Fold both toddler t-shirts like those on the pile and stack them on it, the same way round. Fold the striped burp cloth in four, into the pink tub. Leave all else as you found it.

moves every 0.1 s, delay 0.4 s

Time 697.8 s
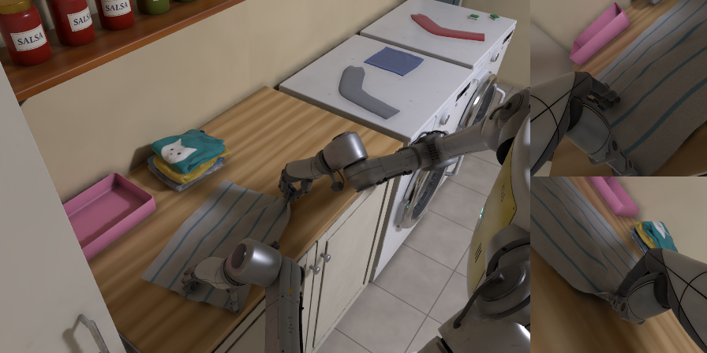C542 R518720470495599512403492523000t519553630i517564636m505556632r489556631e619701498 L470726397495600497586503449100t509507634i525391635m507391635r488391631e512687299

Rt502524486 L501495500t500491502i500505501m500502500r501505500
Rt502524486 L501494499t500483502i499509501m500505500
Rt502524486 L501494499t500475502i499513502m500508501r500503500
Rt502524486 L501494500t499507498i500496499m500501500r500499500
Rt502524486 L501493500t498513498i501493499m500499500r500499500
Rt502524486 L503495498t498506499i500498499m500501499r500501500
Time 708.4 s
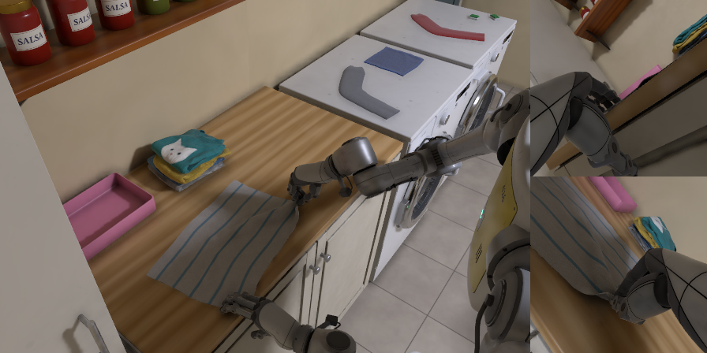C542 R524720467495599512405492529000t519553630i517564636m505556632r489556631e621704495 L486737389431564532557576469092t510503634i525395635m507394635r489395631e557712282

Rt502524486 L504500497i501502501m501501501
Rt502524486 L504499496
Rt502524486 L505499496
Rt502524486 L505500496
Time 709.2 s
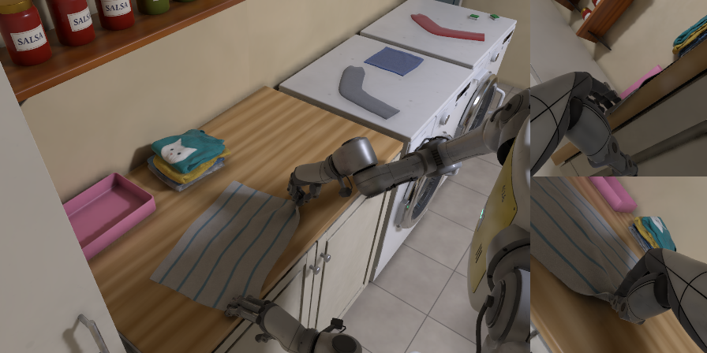C542 R524720467495599512405492529000t519553630i517564636m505556632r489556631e621704495 L489737387431564532557576469091t510503634i526395636m507395635r489395631e559711279

Rt502524486 L506500495
Rt502524486 L506500496m499501500
Rt502524486
Rt502524486 L502500499
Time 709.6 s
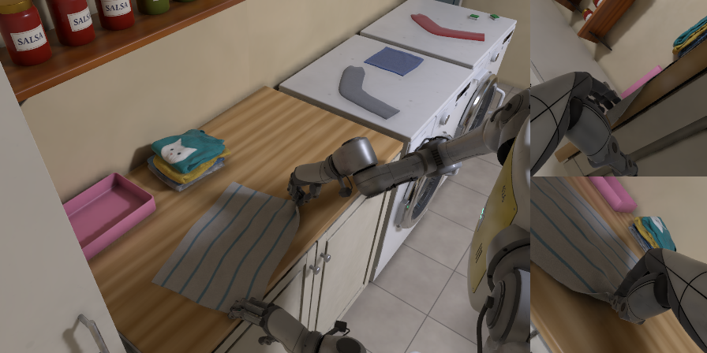C542 R524720467495599512405492529000t519553630i517564636m505556632r489556631e621704495 L491737385431564532557576469091t510503634i525395635m507395635r489395631e561710277

Rt502524486
Rt502524486
Rt502524486 L501499500m500502500
Rt502524486 L501497501t500499500m500501500r500503500
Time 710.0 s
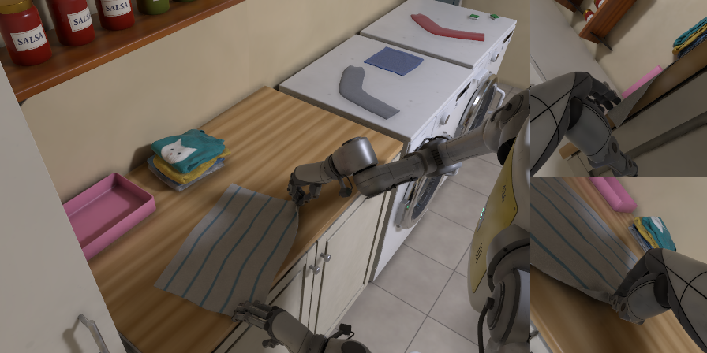C542 R524720467495599512405492529000t519553630i517564636m505556632r489556631e621704495 L493737384431564532557577469091t510503634i525395635m506395635r489395631e562710276

Rt502524486 L501495503501501501500t500494501i500506501m500502500r500506500
Rt502524486 L501494504t500499499i500501500r500501500
Rt502524486 L501495503501501501500t500497500i500502500m500502500r500501500
Rt502524486 L500495502t500485501i500509501m500506500r500503500
Rt502524486 L498496502501500501500t500500499i500502500m500503500r500503500
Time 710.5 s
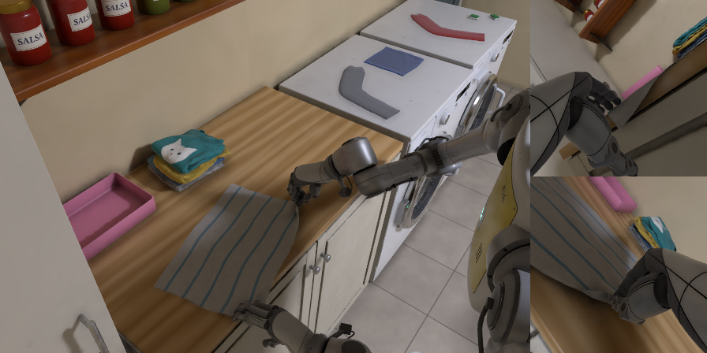C542 R524720467495599512405492529000t519553630i517564636m505556632r489556631e621704495 L493737384431564532557577469089t510502634i525397635m506396635r489397631e562710276

Rt502524486 L498497502501500501500t500500499i500500499m500503500
Rt502524486 L498497502501500501500t499498500i500501500m500503500r500503500
Rt502524486 L498497501501500501500t501480500i499512500m500508500e493499501
Rt502524486 L498497501501500502500t500499500i500502500m501502500e493499501
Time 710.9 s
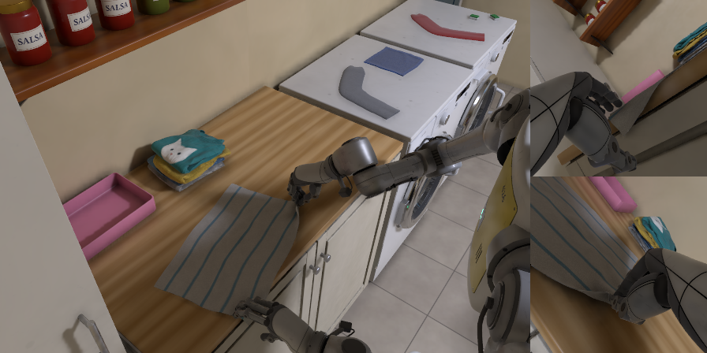C542 R524720467495599512405492529000t519553630i517564636m505556632r489556631e621704495 L493735385430563534555578470074t511492635i525404636m506400635r489401631e562710276

Rt502524486 L498497501t499504499m501501500r500503500
Rt502524486 L498497502t499505499i501500499m500503500r500505500
Rt502524486 L499497502501500501500i500503500
Rt502524486 L499497501t500499500i500501500m500501500r500501500
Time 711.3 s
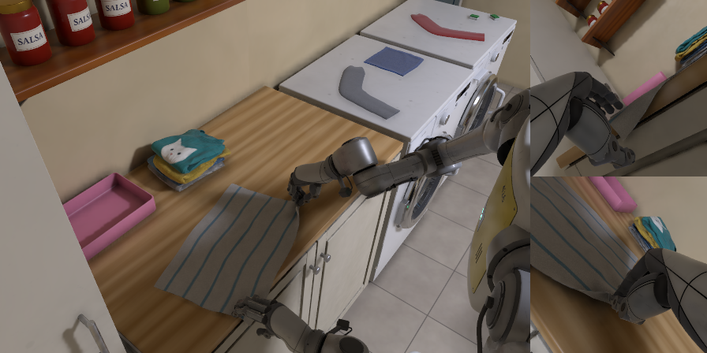C542 R524720467495599512405492529000t519553630i517564636m505556632r489556631e621704495 L491734386429561535554579471060t513484635i524410636m506406635r489404631e560710277

Rt502524486 L498497501500500501500t500498500i500502500m500503500r500503500
Rt502524486 L498497502500500501500t501495500i500505500m500505500r500505500
Rt502524486 L499497501
Rt502524486 L500497500t501496500i500505500m500505500r500505500
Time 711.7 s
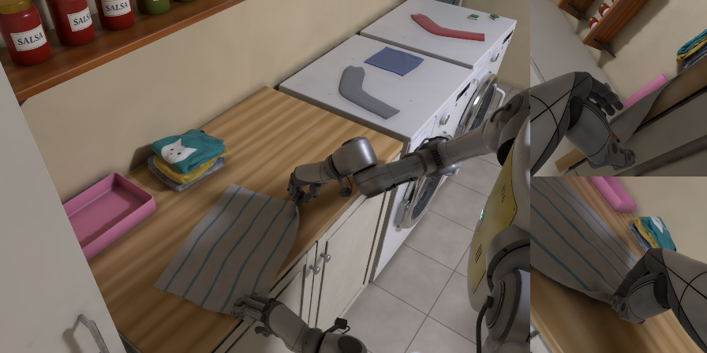C542 R524720467495599512405492529000t519553630i517564636m505556632r489556631e621704495 L490733387428560535553580472064t512489634i525409635m506409635r489408631e559710278

Rt502524486 L500497500t501496500i500505500m500505500r499505500
Rt502524486 L500497500t501496500i500505500m500505500r499505500
Rt502524486 L500497500t501496500i500505500m500505500r500505500
Rt502524486 L500497500t501496500i500505500m500505500r500505500
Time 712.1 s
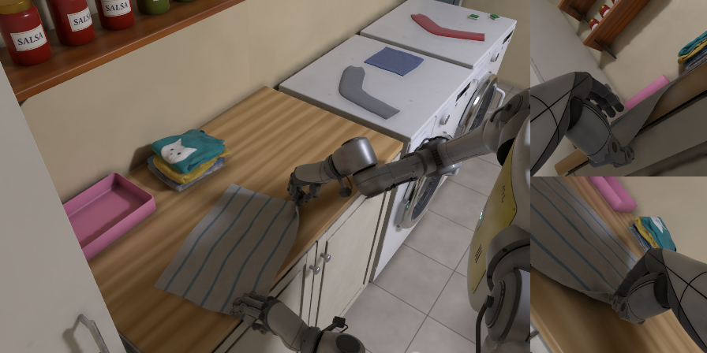C542 R524720467495599512405492529000t519553630i517564636m505556632r489556631e621704495 L489732388428559535552581472056t513485634i525413635m506413635r489413631e558710278

Rt502524486 L501496500t501496500i500505500m500504500r500504500
Rt502524486 L501496499t501496500i500505500m500505500r500505500
Rt502524486 L501497499t501496500i500504500
Rt502524486 L501497499i500504500m500505500r500505500
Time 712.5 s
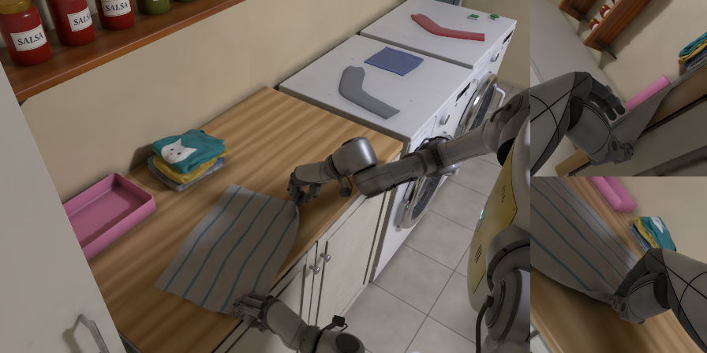C542 R524720467495599512405492529000t519553630i517564636m505556632r489556631e621704495 L489731388428559535552581472045t513481634i525420635m506420635r489419631e558710278

Rt502524486 L502497499t501496500i500504500
Rt502524486 L502496498i500505500m500505500r500505500
Rt502524486 L502496498500500499500t501496500m500504500
Rt502524486 L501496499t501496500i500505500m500505500r500505500
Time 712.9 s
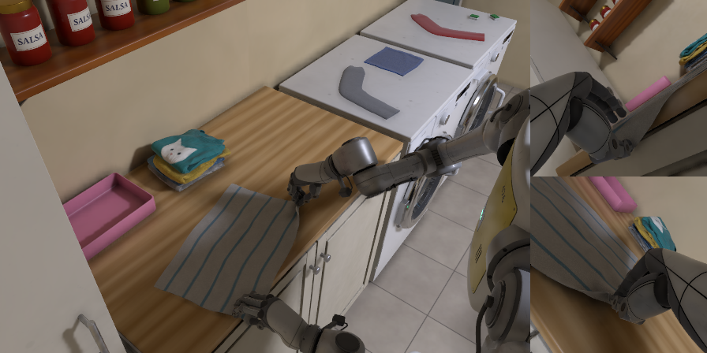C542 R524720467495599512405492529000t519553630i517564636m505556632r489556631e621704495 L489730388428559535552581472034t514476634i525426635m506425635r489425631e558710278

Rt502524486 L501497499
Rt502524486 L502497498499500500500t501495501i500505500m500504500r500504500
Rt502524486 L502497498m500503500r500503500
Rt502524486 L502497498t501496500i500504500m500505500r500505500
